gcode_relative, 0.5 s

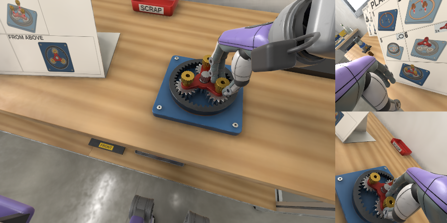R 412 -34 67, -1 0 -100, 86 51 -1, 20, tips 15 28 124, 24 63 125, 6 63 126, -10 40 61. L 291 539 112, 0 0 -100, -50 -86 0, 36, tips 15 -21 124, 24 -72 125, 6 -72 125, -10 -40 66. Base. Head 15 60. Camera 189 18 301, 48 13 -86, 26 -96 0

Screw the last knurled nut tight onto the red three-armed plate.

T1 G91 G1 X0.6 Y0.4 Z-0.2 A0.4 B-0.2 C-56.8 S4.8
T1 M100 (middle) -0.6 -0.9 -0.4
T1 M100 (ring) 0.0 1.0 -3.4
T2 G91 G1 X0.0 Y0.0 Z0.0 A0.0 B0.0 C0.0 S35.7
